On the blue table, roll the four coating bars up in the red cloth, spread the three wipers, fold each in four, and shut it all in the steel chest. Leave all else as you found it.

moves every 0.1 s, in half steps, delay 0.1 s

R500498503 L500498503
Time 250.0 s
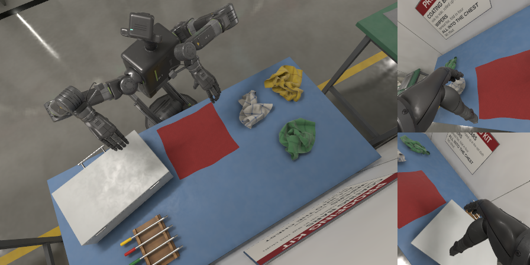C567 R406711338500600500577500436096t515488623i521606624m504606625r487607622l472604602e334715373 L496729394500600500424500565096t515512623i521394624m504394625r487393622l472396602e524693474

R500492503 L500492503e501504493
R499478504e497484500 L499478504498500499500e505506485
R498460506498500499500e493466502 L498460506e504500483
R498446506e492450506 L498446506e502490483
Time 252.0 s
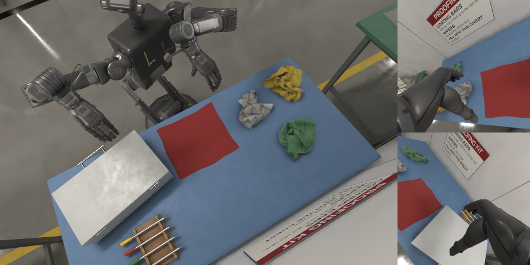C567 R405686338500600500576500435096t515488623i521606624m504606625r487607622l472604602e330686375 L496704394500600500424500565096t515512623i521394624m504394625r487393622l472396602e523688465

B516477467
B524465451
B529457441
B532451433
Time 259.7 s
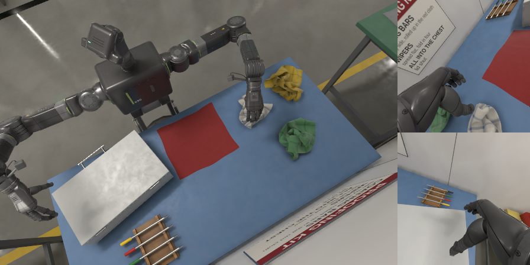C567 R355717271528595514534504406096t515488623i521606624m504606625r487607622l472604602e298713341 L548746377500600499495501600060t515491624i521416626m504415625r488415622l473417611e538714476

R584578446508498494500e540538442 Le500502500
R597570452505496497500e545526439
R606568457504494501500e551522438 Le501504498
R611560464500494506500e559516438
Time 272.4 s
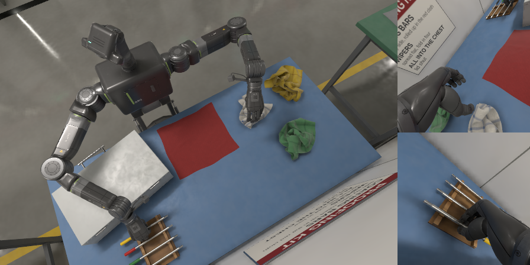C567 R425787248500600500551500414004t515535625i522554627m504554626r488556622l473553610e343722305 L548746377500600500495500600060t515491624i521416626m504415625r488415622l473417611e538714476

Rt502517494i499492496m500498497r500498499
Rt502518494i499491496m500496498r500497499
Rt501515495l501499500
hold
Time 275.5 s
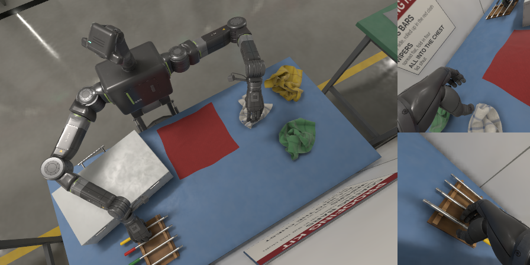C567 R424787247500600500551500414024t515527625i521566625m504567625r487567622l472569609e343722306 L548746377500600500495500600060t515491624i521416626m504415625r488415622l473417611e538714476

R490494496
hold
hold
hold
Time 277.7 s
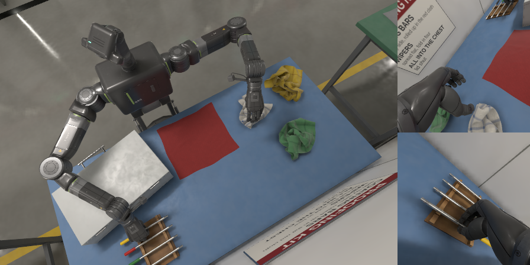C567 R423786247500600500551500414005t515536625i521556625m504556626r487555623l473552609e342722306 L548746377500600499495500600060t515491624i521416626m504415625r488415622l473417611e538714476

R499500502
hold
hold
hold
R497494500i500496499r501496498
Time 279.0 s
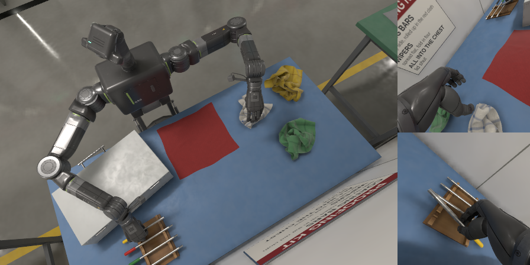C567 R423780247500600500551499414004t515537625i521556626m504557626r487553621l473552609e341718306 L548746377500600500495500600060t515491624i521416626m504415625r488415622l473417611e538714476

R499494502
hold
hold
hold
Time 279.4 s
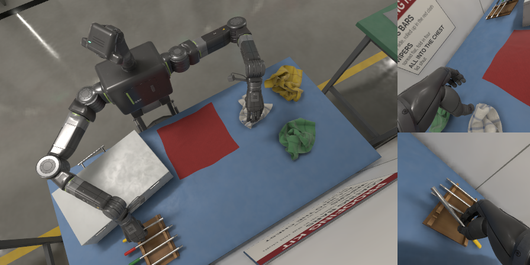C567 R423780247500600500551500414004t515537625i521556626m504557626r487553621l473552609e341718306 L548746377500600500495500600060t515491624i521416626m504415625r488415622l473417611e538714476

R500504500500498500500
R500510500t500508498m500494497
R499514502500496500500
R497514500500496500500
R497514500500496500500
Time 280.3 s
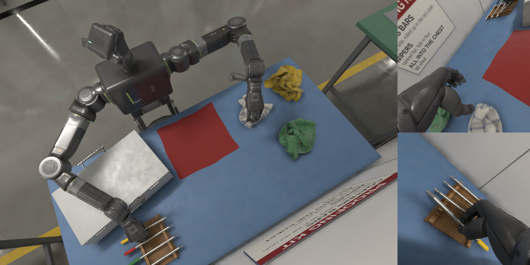C567 R423785247500600500556500417003t516537625i521556626m504555625r487554621l473552609e342721306 L548746377500600500495500600060t515491624i521416626m504415625r488415622l473417611e538714476

Rt500499500i500501500m500501500l500501500
Rt500499500i500501500m500502500r500501500l500502500
Rt500498500i500502500m500503500r500502500l500503500
Rt500498500i500503500m500503500r500503500l500503500
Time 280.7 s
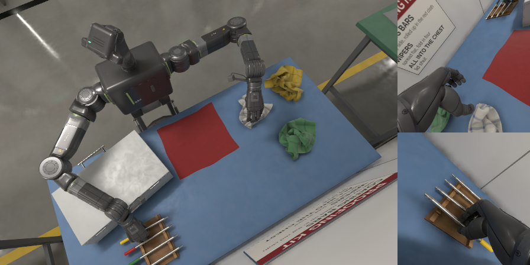C567 R423786247500600500556500417007t515535625i521557626m504557625r487555621l473553609e342721306 L548746377500600500495500600060t515491624i521416626m504415625r488415622l473417611e538714476

Rt500495499i500506499m500506500r500507500l500506500
Rt500492499i500509499m500508500r500509500l500510500
Ri500507500r500509500l500508500
Rt500497500l500507500
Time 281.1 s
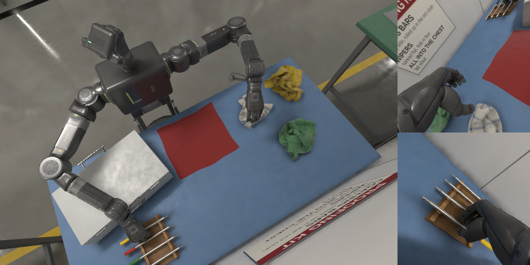C567 R423786247500600500556500417021t515529624i521565625m504564625r487563621l473562609e342721306 L548746377500600500495500600060t515491624i521416626m504415625r488415622l473417611e538714476

Rl500506500
hold
hold
hold
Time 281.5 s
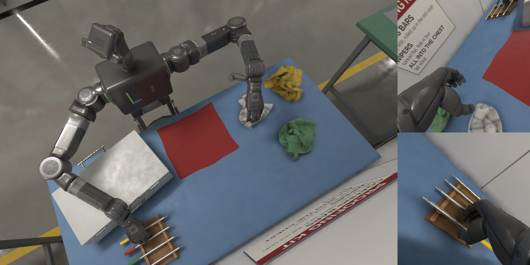C567 R423786247500600500556500417024t515527625i522567626m504566625r487567621l473569609e342721306 L548746377500600500495500600060t515491624i521416626m504415625r488415622l473417611e538714476

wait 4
R497494500t500498500i499501500m500502500r500502500l500502500
R493480496500504500500t500497500i499502500m500503500r500503500l500503500
R485464493500506500500i500502500
R484456491500508500500
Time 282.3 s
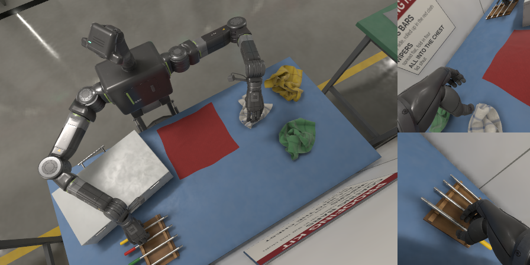C567 R422783246500600500554500416029t515525625i521569626m504569625r487569621l473572609e341720306 L548746377500600500495500600060t515491624i521416626m504415625r488415622l473417611e538714476

R482458493500508500500
R490472494
hold
R498498499
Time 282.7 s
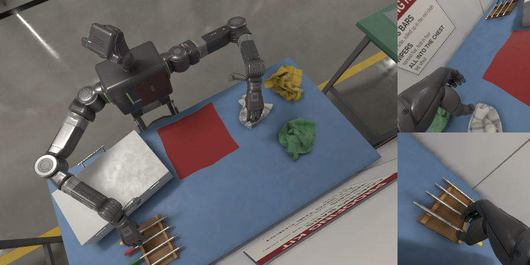C567 R419777245500600500551500414030t515525625i521569626m504569625r487570621l473572609e340718307 L548746377500600499495500600060t515491624i521416626m504415625r488415622l473417611e538714476

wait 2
Rt500499500i500502500
Rt499491501i500511502m500506501r501495498l500499500
Rt499478502i501520502m501518502r502479485l503486495
Rt500470499i502529499m502529501r502473468l506471480
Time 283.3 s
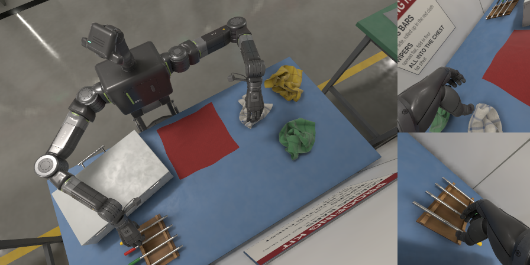C567 R419777245500600500551500414041t515519625i521577627m504573626r488566620l473571609e340718307 L548746377500600500495500600060t515491624i521416626m504415625r488415622l473417611e538714476

Rt501473497i502525497m502529499r502478454l506471463
Rm501519498r501493465l502484459
Rr501499480
Rl500500489
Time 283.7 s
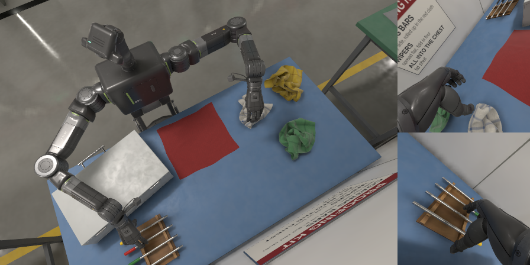C567 R419777245500600500551500414096t515489623i523604625m506605626r490540571l479538566e340718307 L548746377500600500495500600060t515491624i521416626m504415625r488415622l473417611e538714476

Rr500500498l500501497
Rt500510501i500495500m500495499r500500498l501501498
R499500502t500515502i500489501m500489500
Rt500515501m500488500r500500499
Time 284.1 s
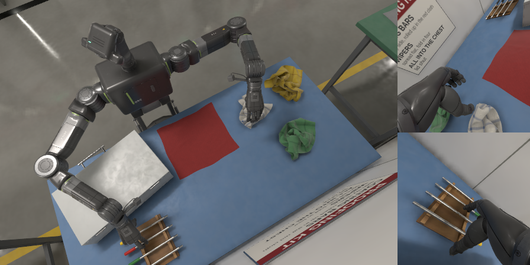C567 R419777245500600500551500414092t515494624i523599626m506603625r490540566l479539560e340718307 L548746377500600500495500600060t515491624i521416626m504415625r488415622l473417611e538714476

Rt500512500i501494498m500488500
Rt500511500i501494499m500488500
Rt500512500i500491500m500488500
Rt500512500i500488500m500488500
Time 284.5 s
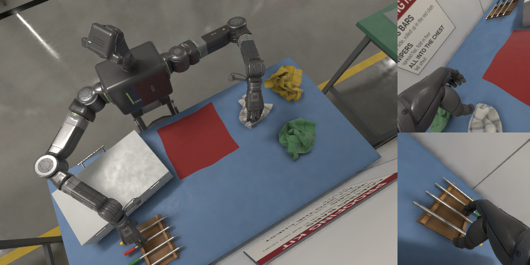C567 R419777245500600500551500414062t515510625i524589625m506586625r490540566l479539560e340718307 L548746377500600500495500600060t515491624i521416626m504415625r488415622l473417611e538714476

Rt500510500i500489500m500488500
Rt500509500i500489500m500488500
Rt500504500i500491500m500497500
Rt500503499i500497499m500498499r500500499l500500499
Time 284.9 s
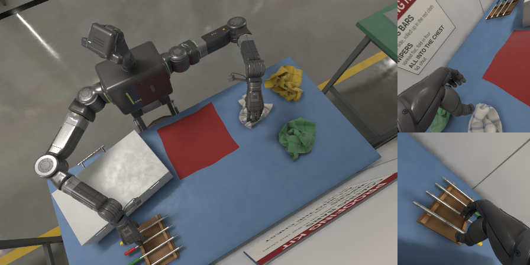C567 R419777245500600500551500414035t515523625i524574626m506571625r490540566l479539560e340718307 L548746377500600500495500600060t515491624i521416626m504415625r488415622l473417611e538714476

Rt500501500i500497500m500498500r499500500l500499500
Rt500501500m500499500r500500501
Rt500504499i500496500m500498500r500500499l500500499
Rt500502500m500497500r500501500l500501500
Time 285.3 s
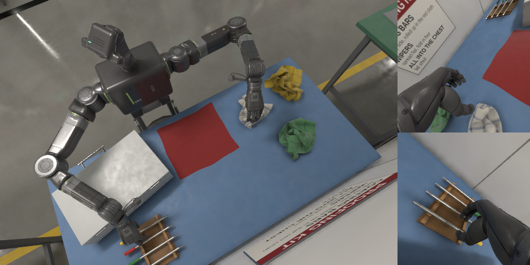C567 R419777245500600500551500414031t515525625i524570626m506570625r490540566l479539560e340718307 L548746377500600500495500600060t515491624i521416626m504415625r488415622l473417611e538714476

Rt500504499m500498499
Rt500500501m501499500r500500501l500500501
Rt500502500i500499500m500499500
Rt500505499i499496500m500497500r500500498l500500498
Rt500499500i500500501m500499500r500500499l501500500
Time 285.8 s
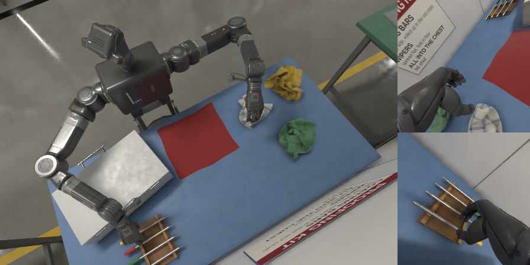C567 R419777245500600500551500414024t515528624i524567625m506568625r490540566l478539560e340718307 L548746377500600500495500600060t515491624i521416626m504415625r488415622l473417611e538714476

R500500500i500501500r500500501
R500502500r500500501
hold
hold
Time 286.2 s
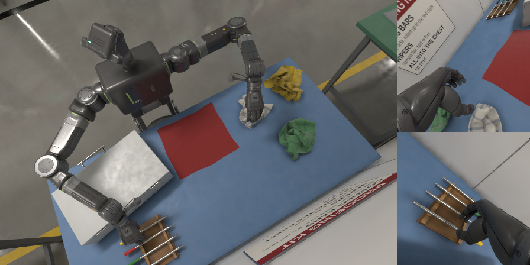C567 R420778245500600500551500414025t515527624i524567625m506567625r490540566l479539560e340718306 L548746377500600500495500600060t515491624i521416626m504415625r488415622l473417611e538714476

R499500502
hold
R499502502
hold
hold
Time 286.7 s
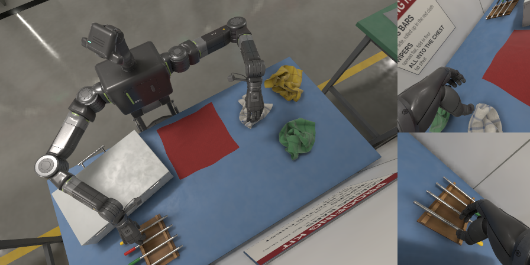C567 R420778245500600500551500414025t515527624i524567625m506567625r490540566l479539560e340718306 L548746377500600500495500600060t515491624i521416626m504415625r488415622l473417611e538714476

R500500500
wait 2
R497500500
hold
R499502502
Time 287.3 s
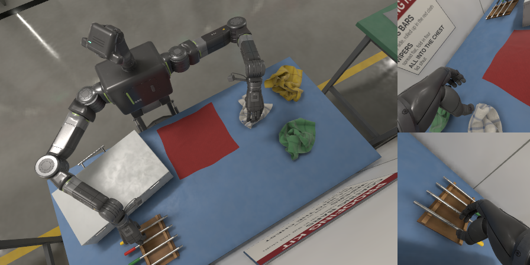C567 R420779245500600500551500414025t515527624i524567625m506567625r490540566l479539560e340719306 L548746377500600500495500600060t515491624i521416626m504415625r488415622l473417611e538714476

hold
hold
R500500500
hold
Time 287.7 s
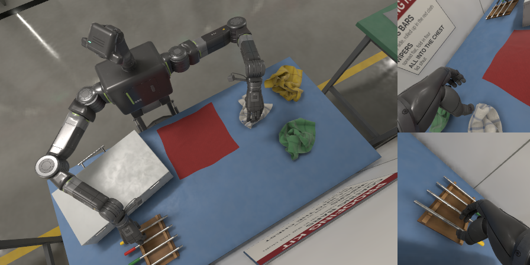C567 R420779245500600500551500414025t515527624i524567625m506567625r490540566l479539560e340719306 L548746377500600500495500600060t515491624i521416626m504415625r488415622l473417611e538714476

hold
R500508500
R499520502e504502498
R497530500
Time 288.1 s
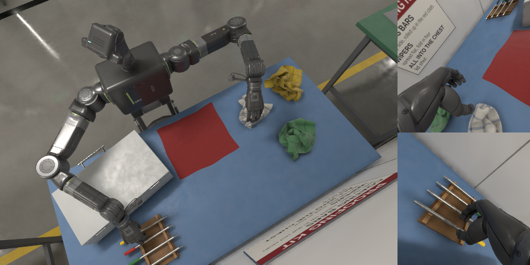C567 R420782245500600500551500414025t515527624i524567625m506567625r490540566l479539560e340719306 L548746377500600500495500600060t515491624i521416626m504415625r488415622l473417611e538714476

R497532500
R499526502
hold
R500500500
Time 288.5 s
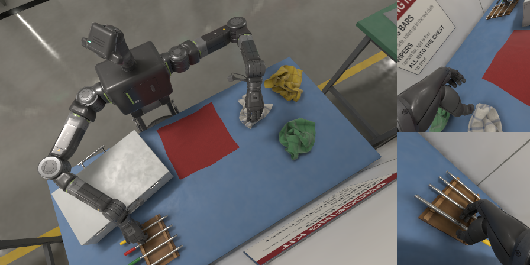C567 R420787245500600500551500414025t515527624i524567625m506567625r490540566l479539560e341721306 L548746377500600500495500600060t515491624i521416626m504415625r488415622l473417611e538714476

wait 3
Rt500503500i500498500m500498500
Rt500505500i500495500m500496500
Rt500505500
Rt500504500i500495500m500496500
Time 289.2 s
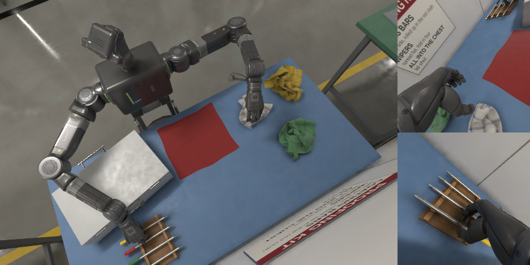C567 R420787245500600500551500414017t515531624i524563625m506563625r490540566l479539560e341721306 L548746377500600500495500600060t515491624i521416626m504415625r488415622l473417611e538714476

Rt500504500i500495500m500496500
Rt500504500i500495500m500496500
Rt499500500i500495500m500496500
Ri500495500m500496501
